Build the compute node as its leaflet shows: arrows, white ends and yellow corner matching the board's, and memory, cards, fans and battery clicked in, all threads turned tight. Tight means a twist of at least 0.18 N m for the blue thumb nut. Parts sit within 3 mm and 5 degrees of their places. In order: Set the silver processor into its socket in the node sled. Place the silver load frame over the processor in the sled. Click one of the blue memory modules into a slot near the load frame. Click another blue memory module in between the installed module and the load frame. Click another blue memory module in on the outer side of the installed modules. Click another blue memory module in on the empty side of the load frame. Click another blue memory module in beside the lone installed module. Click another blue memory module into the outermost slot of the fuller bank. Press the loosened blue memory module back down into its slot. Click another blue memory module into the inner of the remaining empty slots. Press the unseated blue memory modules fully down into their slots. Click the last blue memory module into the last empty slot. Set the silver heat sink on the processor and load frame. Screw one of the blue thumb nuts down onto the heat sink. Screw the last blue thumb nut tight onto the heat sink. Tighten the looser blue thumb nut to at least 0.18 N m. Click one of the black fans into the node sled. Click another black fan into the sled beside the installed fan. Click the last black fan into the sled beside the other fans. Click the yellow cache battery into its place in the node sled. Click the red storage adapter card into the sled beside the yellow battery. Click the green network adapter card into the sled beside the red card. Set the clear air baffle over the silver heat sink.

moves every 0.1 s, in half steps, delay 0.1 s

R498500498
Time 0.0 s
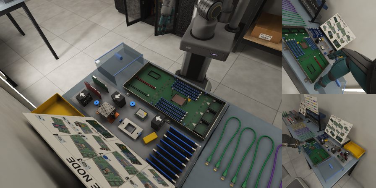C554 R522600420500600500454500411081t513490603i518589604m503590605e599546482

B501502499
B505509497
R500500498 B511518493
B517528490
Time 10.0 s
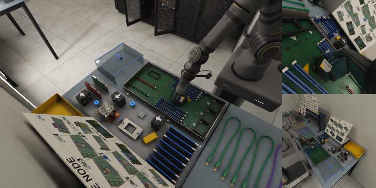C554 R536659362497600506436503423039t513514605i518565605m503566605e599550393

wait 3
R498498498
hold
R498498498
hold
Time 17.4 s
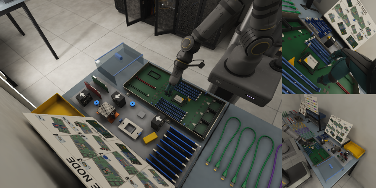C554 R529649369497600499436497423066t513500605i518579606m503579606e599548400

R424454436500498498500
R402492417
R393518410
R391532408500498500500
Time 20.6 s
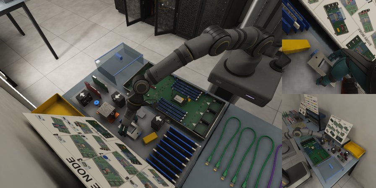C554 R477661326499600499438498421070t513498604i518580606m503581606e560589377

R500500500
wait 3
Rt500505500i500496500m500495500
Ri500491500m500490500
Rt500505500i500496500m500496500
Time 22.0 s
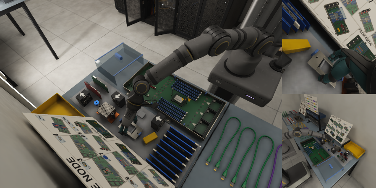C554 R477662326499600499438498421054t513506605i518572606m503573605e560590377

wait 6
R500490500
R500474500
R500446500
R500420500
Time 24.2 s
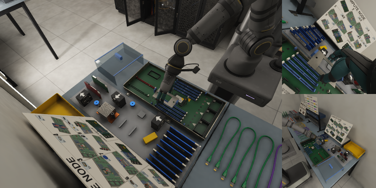C554 R520639352498600498437498422054t513506605i518572606m503573606e593550396

R593512560
R565522541
R535524522
hold
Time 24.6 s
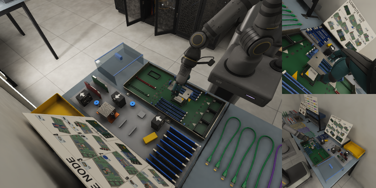C554 R535641362498600498436498423054t513506604i518572606m503573605e608545399

hold
hold
R498500500
hold
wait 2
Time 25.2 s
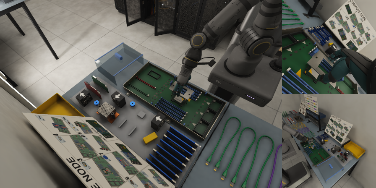C554 R536643363499600498437498423054t513506604i518572606m503573605e609545399

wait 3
R498506498500498498500
R498514496498498496500
R498524496
R498530498
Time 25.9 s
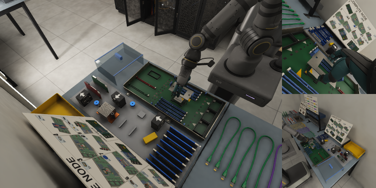C554 R536644362500600498437499422054t513506604i518572606m503573605e607546399

R500540500500500498500
R500550500
R500558500
R498558500
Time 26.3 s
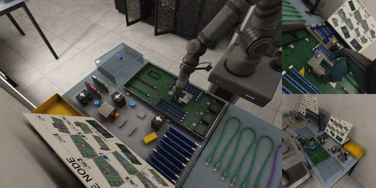C554 R536652362502600497437499422054t513506604i518572606m503573605e601547399

R498550500
R498536500
R500520500
R500508500
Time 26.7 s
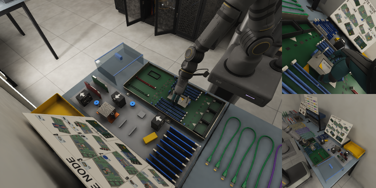C554 R536660362502600497437499422054t513506604i518572606m503573605e593550399

hold
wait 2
Rt500505500i500497500m500498500
Rt500499500i500499500m500499500
Ri500501500m500501500
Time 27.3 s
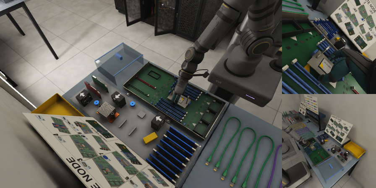C554 R536661362501600497437499422054t513506604i518573606m503573605e592550399

Rt500499500i500502500m500502500
Rt500498500i500502500m500503500
Rm500502500
Ri500501500
Rt500497500m500502500
R500490500i500499500
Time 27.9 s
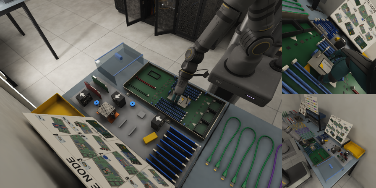C554 R536661362501600497437499422057t513505604i518575606m503574605e592550399

R500470500t500496500m500503500
R500440498
R498412498m500500501
R498394498t500501500i500501500m500499500
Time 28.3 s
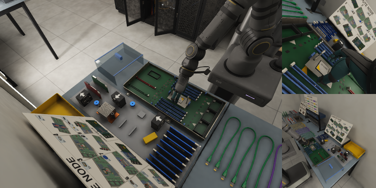C554 R536654362501600497437499422061t513502605i518574606m503577605e596548399

R500386500
R500384500
R500384500
R500396500
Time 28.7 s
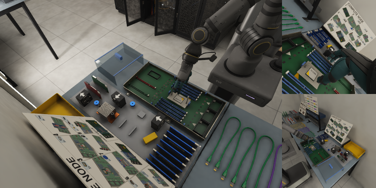C554 R536634362501600497437498422060t513503605i518575606m503576605e612545400

R500416500
R498446500
R498472500
hold
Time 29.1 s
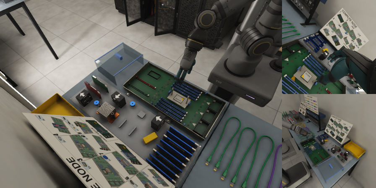C554 R536620362501600498437499422060t513503605i518575606m503576605e621545400

hold
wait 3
R498502498
hold
hold
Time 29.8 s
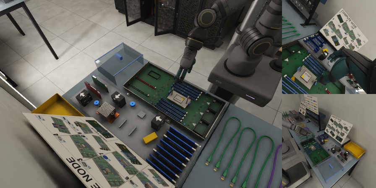C554 R536620362501600497437499422060t513503605i518575606m503576605e621545400

R498500498
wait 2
R498502500
R500512500e500512500
R500528500e500528502
R500544498e500544500
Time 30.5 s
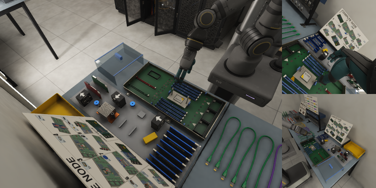C554 R536620362501600497437499422060t513503605i518575606m503576605e620545400

R498556498e496550500
R498562500e494552499
R498558500e496550500
R498552500e500550500
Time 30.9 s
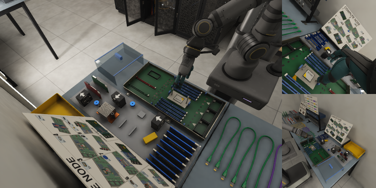C554 R536630362501600497437499422060t513503605i518575606m503576605e620553400

R500548498e502550500
R500548500e502550500
R500546500e502550500
R498548500e500550500
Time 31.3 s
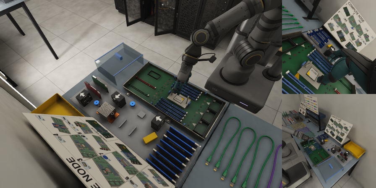C554 R536639362501600497437499422060t513503605i518575606m503576605e620562400

R498550500e498550500
R498550500e498550500
R500548500e500550500
R500540498e504550500
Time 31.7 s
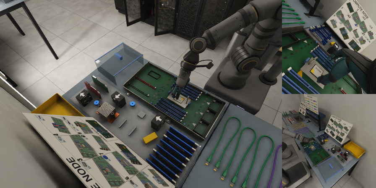C554 R536648362501600497437499422060t513503605i518575606m503576605e620571400

R500526498e506540499
hold
R498502500
hold
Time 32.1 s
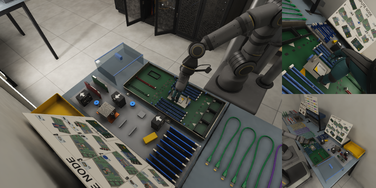C554 R536653362501600497437499422060t513503605i518575606m503576605e621578400

hold
hold
R500482500t499502500i500499500m500498500
R500462496t499508500i500494500m500492500
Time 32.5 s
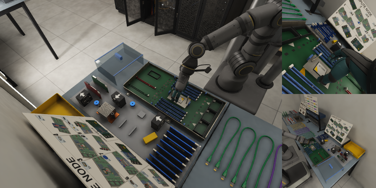C554 R536653362501600497437499422060t513503605i518575606m503576605e621578400

R498436484t500512500i500489500m500488500
R498426464t500511500i500489500m500488500
R496444428500500502500t500511500i500489500m500488500
R496474398t500510500i500487500m500488500
